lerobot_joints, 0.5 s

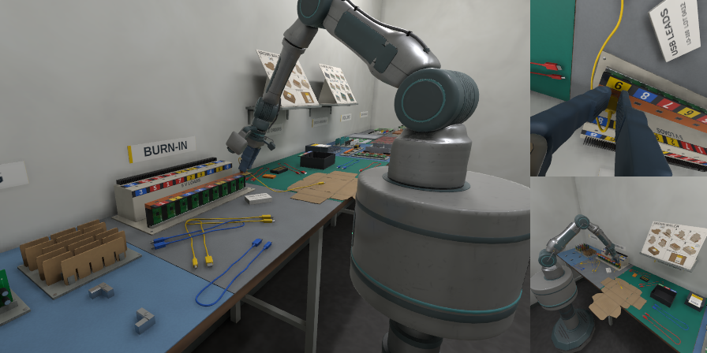R joints 18 47 97 37 18 -59, 675 -161 905, 39 7 -92, -13 99 2, 14. Torso joints 244. Base. Camera -16 713 1177, 54 -80 -27, -83 -56 0
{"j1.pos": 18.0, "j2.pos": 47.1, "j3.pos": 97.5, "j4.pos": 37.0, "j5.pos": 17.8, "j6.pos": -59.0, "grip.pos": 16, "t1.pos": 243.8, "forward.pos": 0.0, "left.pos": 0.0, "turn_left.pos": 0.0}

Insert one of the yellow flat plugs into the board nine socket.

{"j1.pos": 18.1, "j2.pos": 47.8, "j3.pos": 97.3, "j4.pos": 37.7, "j5.pos": 17.6, "j6.pos": -59.8, "grip.pos": 0, "t1.pos": 243.6, "forward.pos": 0.1, "left.pos": 0.2, "turn_left.pos": 0.0}
